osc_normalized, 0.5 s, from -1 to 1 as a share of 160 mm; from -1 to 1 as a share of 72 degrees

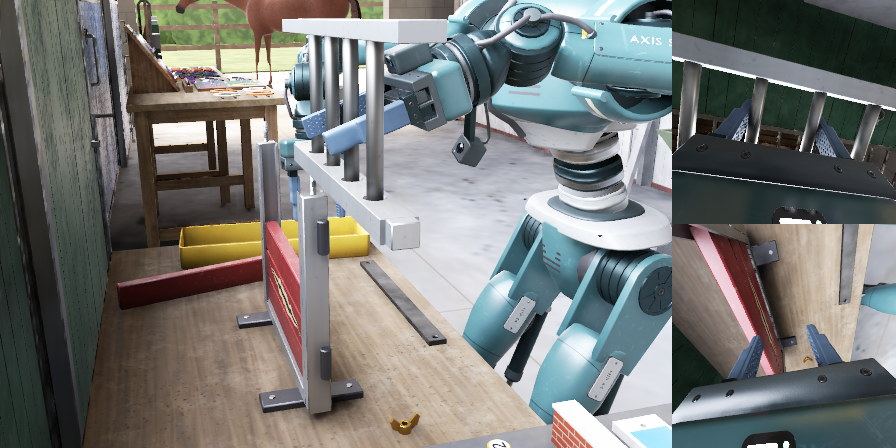R 449 -14 232, 0 12 -99, -100 1 1, 62. L 548 429 443, 94 -1 -34, 1 100 1, 79. Base. Camera 705 1036 552, -25 -92 -30, -96 27 -1

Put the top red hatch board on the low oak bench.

[0.335, 0.218, -0.397, 0.000, 0.000, 0.000, -0.12, 0.000, 0.000, 0.000, 0.000, 0.000, 0.000, 0.28, 0.000, 0.000, 0.000]
